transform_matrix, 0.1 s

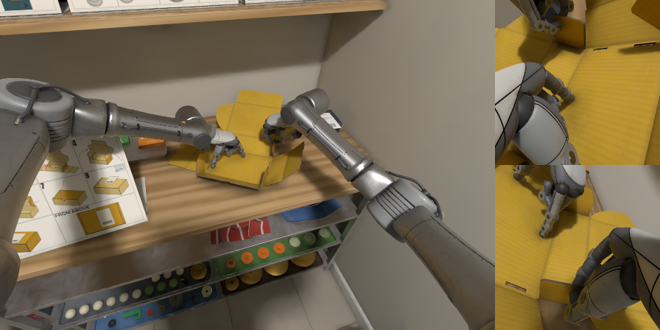R 794 -37 70, 21 -9 -97, 44 90 1, 0, tips 19 44 122, 21 59 123, 7 48 69, -11 45 61. L 738 129 14, 2 -1 -100, -60 80 -2, 77, tips 8 14 131, 17 -111 135, 6 -47 80, -10 -43 72. Base. Head 5 44. Camera 134 7 586, 71 6 -70, 9 -100 0
right matrix: -0.874 0.437 0.212 0.794 0.429 0.899 -0.088 -0.037 -0.229 0.014 -0.973 0.070; gripper: 0.000; thumb: 0.019 0.044 0.122; index: 0.021 0.059 0.123; middle: 0.007 0.048 0.069; ring: -0.011 0.045 0.061
left matrix: -0.800 -0.600 0.016 0.738 -0.600 0.800 -0.011 0.129 -0.006 -0.018 -1.000 0.014; gripper: 0.077; thumb: 0.008 0.014 0.131; index: 0.017 -0.111 0.135; middle: 0.006 -0.047 0.080; ring: -0.010 -0.043 0.072
base: 0.000 0.000 0.000
head: 0.089 0.770

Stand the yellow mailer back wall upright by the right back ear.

right matrix: -0.876 0.438 0.204 0.776 0.429 0.899 -0.090 -0.032 -0.223 0.008 -0.975 0.067; thumb: 0.020 0.058 0.116; index: 0.022 0.044 0.115; middle: 0.007 0.048 0.068; ring: -0.011 0.046 0.060
left matrix: -0.799 -0.601 0.000 0.735 -0.601 0.799 -0.005 0.132 0.003 -0.005 -1.000 -0.005; gripper: 0.062; thumb: 0.009 0.006 0.134; index: 0.017 -0.098 0.137; ring: -0.011 -0.043 0.071
